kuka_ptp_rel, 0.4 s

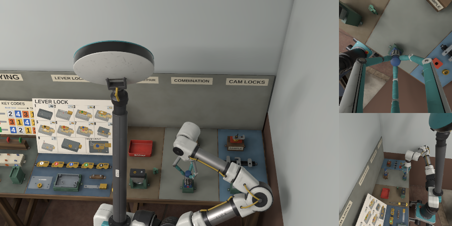R joints 158 60 -91 132 135 -103 150, 444 -212 134, 0 1 -100, 28 -96 -1, 25, tips 0 -19 199, 16 10 199, -17 9 199. Torso joints 107. Base. Camera -536 -409 1668, 64 18 -74, 23 -97 -3

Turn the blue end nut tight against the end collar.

PTP_REL {A1 -2.96, A2 0.22, A3 3.50, A4 0.17, A5 -0.50, A6 -1.21, A7 -17.95}
GRIP(27.9)
SET_thumb({thumb_x 0.0, thumb_y -8.4, thumb_z 2.1})
SET_index({index_x 12.2, index_y 5.7, index_z 3.4})
SET_middle({middle_x -10.1, middle_y 8.1, middle_z 3.3})
